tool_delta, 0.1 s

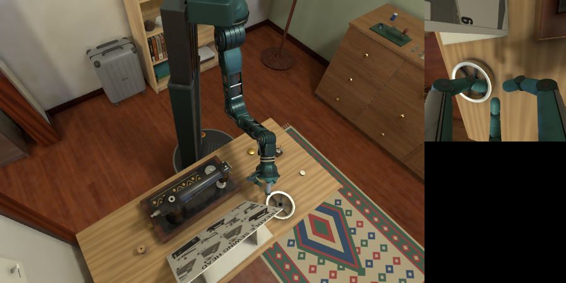R 273 1047 437, 11 96 -28, 2 27 96, 30, tips 0 -23 136, 20 12 136, -20 12 137. Base. Camera 1113, 2 84 55, 100 -3 0

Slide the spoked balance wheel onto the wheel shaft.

R463472512490502481499t500500500i500500500m500500500 B500500500
